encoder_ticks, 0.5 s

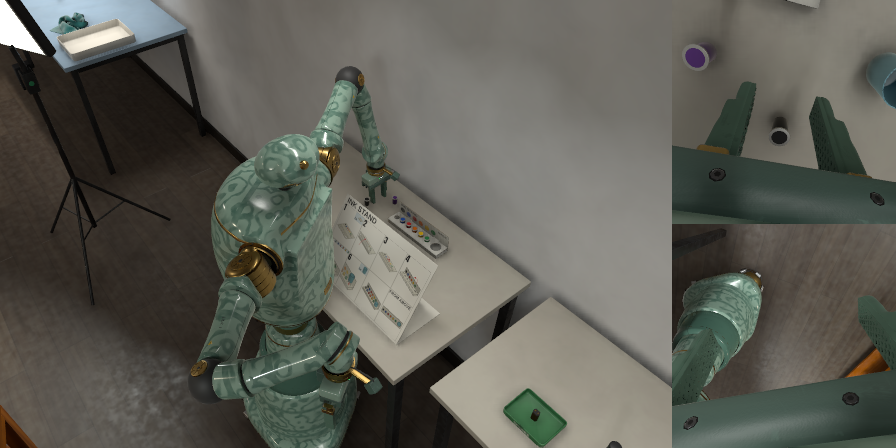R joints 116 84 -89 110 158 -144 85, 352 -448 371, 0 0 -100, 0 -100 0, 110. L joints 9 116 -77 119 86 -14 -14, 143 544 75, 8 -1 -100, -52 -85 -4, 44. Torso joints 416. Base. Camera 601 -1051 1541, -27 67 -70, 94 34 -3
3373,2999,1032,3296,3842,409,3016,110,2154,3370,1171,3403,3024,1885,1890,44,416,0,0,2048

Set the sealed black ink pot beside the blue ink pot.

3373,2999,1032,3295,3841,409,3014,110,2129,3346,1114,3343,3158,1917,1707,44,416,0,0,2048
